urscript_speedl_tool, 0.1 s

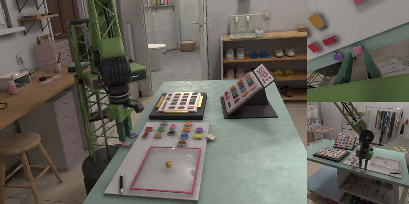R -143 467 931, 0 100 0, -35 0 -94, 30. Base. Camera 495, -3 34 94, 100 10 0

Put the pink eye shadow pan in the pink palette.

speedl(in_tool([-0.005, 0.006, 0.035, 0.00, -0.04, 0.00]), a=5)
rq_move(182)
set_base([0.000, 0.000, 0.00])
